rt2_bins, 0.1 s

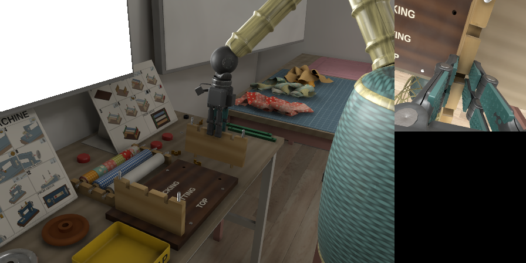R 594 -90 906, -1 9 -100, 11 -99 -9, 18. Base. Camera 19 851 1394, 52 -75 -41, -81 -59 4

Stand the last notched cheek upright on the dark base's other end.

0 128 128 128 123 128 128 234 128 128 128
